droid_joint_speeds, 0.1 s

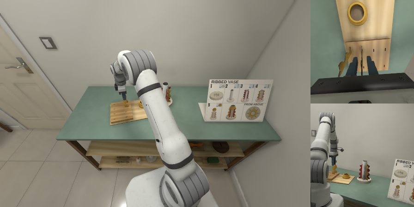R joints -12 43 80 0 57 -74, 681 134 937, 1 1 -100, -100 7 -1, 24. Torso joints 492. Camera 1 125 1525, 66 -22 -71, -31 -95 0

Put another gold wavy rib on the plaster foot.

[0.00, 0.00, 0.00, 0.00, 0.00, 0.00, 1.00, 0.000]
